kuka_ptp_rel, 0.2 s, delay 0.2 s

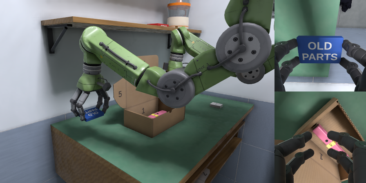R joints -17 -27 63 84 119 149 -4, 430 -85 133, 12 5 -99, -77 64 -6, 26, tips 18 -21 146, 18 20 146, -18 21 146, -18 -20 146. L joints 14 -2 43 78 127 142 22, 522 299 113, 15 0 -99, -1 100 0, 74, tips 19 44 147, 18 -46 147, -18 -45 146, -18 45 146. Torso joints 685. Base. Camera -45 675 366, 65 -72 -26, -74 -67 1

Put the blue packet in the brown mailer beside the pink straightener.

R: PTP_REL {A1 4.76, A2 -0.13, A3 -7.31, A4 8.28, A5 6.90, A6 -7.82, A7 14.26}
R: GRIP(30.6)
L: PTP_REL {A1 -5.54, A2 -6.16, A3 5.04, A4 0.43, A5 -5.78, A6 5.48, A7 0.29}
L: GRIP(59.6)
SET_torso({t1 3.3})
